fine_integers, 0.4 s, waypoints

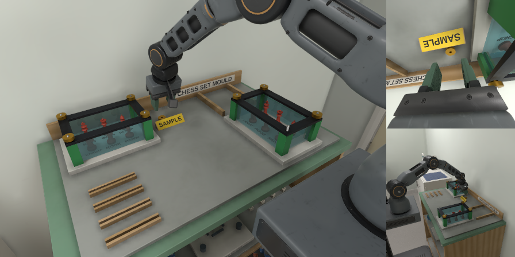R 673 141 92, 29 0 -96, 2 100 1, 44. Base. Camera 11 418 495, 70 -41 -58, -52 -85 -1
67253,14134,9195,300,28426,80,4395,0,0,0

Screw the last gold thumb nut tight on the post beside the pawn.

67253,14134,8795,-83,28375,118,4395,-8,-2,4
